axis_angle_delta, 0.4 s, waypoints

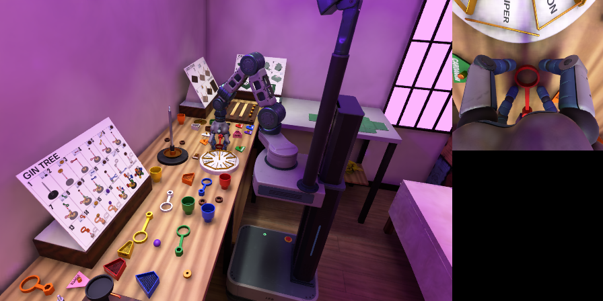R 423 -232 18, 0 0 -100, 84 -55 0, 66, tips 0 -43 157, 42 0 157, 0 42 157, -43 0 157. Base. Camera 90 1104 802, 18 -84 -51, -97 -24 4

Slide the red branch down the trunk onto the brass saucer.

position: 0.0 0.0 0.0; rotation: 0.51 -0.11 -0.85 0.5; gripper: 4.5; thumb: 0.0 1.0 0.0; index: -0.8 0.0 0.0; middle: 0.0 -0.8 0.0; ring: 0.9 0.0 0.0
base: 0.0 0.0 0.0
